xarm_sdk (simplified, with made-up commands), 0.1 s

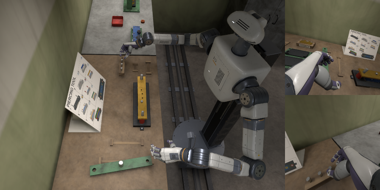R 528 -536 90, 59 41 -69, 57 -82 0, 14, tips 15 26 125, 15 67 125, 7 43 74, -10 40 66, -21 39 59. L 520 249 198, 6 -76 -65, -100 -8 0, 70, tips 15 -4 124, 21 -90 125, 4 -90 126, -13 -89 122, -28 -92 108. Base. Camera 788 676 1219, -21 -58 -79, -96 28 4
right.set_servo_cartesian([527.6, -535.6, 90.3, 179.8, -46.3, 34.9])
right.set_gripper_position(127)
right.move_thumb(15.2, 26.1, 124.7)
right.move_index(15.0, 67.4, 125.0)
right.move_middle(6.6, 43.4, 74.2)
right.move_ring(-10.0, 40.2, 65.8)
right.move_little(-21.2, 39.0, 59.5)
left.set_servo_cartesian([520.0, 248.6, 197.8, -179.8, -49.7, -85.5])
left.set_gripper_position(624)
left.move_thumb(15.0, -4.1, 124.0)
left.move_index(21.3, -89.5, 125.5)
left.move_middle(3.7, -89.6, 125.5)
left.move_ring(-12.6, -89.5, 121.8)
left.move_little(-27.5, -91.8, 108.3)
base.move(0.0, 0.0, 0.0)

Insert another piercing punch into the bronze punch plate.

right.set_servo_cartesian([528.1, -535.1, 85.3, 179.8, -46.3, 34.9])
right.set_gripper_position(125)
right.move_thumb(15.3, 26.1, 124.7)
right.move_index(14.8, 67.5, 125.0)
right.move_middle(6.6, 43.4, 74.3)
right.move_ring(-10.1, 40.4, 65.9)
right.move_little(-21.2, 39.1, 59.9)
left.set_gripper_position(622)
left.move_thumb(15.0, -4.4, 124.0)
left.move_ring(-12.5, -89.7, 121.8)
left.move_little(-27.5, -91.1, 108.8)
